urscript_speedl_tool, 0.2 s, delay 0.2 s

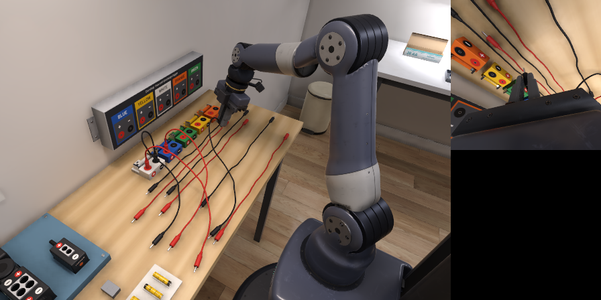R 27 543 766, -25 97 -5, 60 12 -79, 10. Base. Camera 625, 4 66 75, 100 -7 0

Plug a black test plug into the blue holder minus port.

speedl(in_tool([-0.177, -0.029, 0.057, 0.01, -0.66, 0.29]), a=5)
rq_move(254)
set_base([0.000, 0.000, 0.00])
